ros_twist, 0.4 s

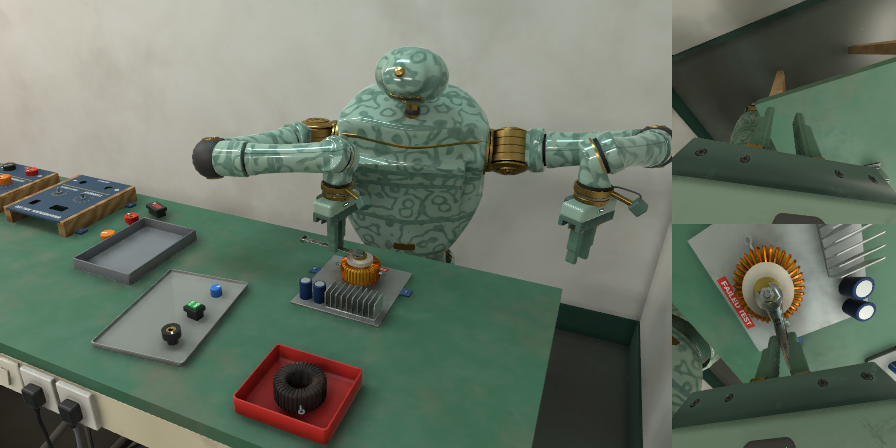R 450 -143 79, 0 -1 -100, 90 -43 1, 13. L 500 355 132, 0 -1 -100, 69 -72 1, 27. Base. Camera 1545 43 694, -88 -15 -45, -17 99 0

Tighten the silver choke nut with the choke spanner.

right_twist: {linear: {x: -0.034, y: 0.023, z: 0.000}, angular: {x: 0.01, y: -0.01, z: -0.71}}
right_gripper: {position: 0.000}
left_twist: {linear: {x: 0.000, y: 0.000, z: 0.000}, angular: {x: 0.00, y: 0.00, z: 0.00}}
left_gripper: {position: 0.027}
cmd_vel: {linear: {x: 0.000, y: 0.000}, angular: {z: 0.000}}
